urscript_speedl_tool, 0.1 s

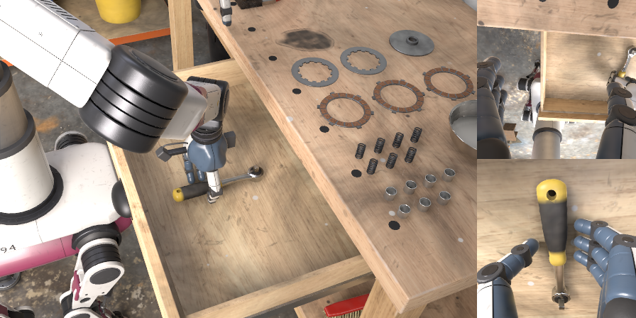R -44 826 694, -2 100 0, -37 0 93, 44, tips 0 -32 145, 23 30 147, 0 30 147, -23 30 146. L -36 570 986, 0 100 0, 37 0 -93, 126, tips 0 76 145, 23 -74 147, 0 -74 147, -23 -74 147. Camera 844, 2 73 68, 100 -3 0

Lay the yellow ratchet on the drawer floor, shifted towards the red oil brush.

speedl(in_tool([0.000, 0.000, 0.000, 0.00, 0.00, 0.00]), a=5) # right
rq_move(167) # right
set_thumb([0.000, 0.015, -0.001]) # right
set_index([0.000, 0.000, 0.000]) # right
set_middle([0.000, -0.017, 0.000]) # right
set_ring([0.000, -0.017, 0.000]) # right
speedl(in_tool([0.000, 0.000, 0.000, 0.00, 0.00, 0.00]), a=5) # left
rq_move(0) # left
set_thumb([0.000, 0.000, 0.000]) # left
set_index([0.000, 0.000, 0.000]) # left
set_middle([0.000, 0.000, 0.000]) # left
set_ring([0.000, 0.000, 0.000]) # left
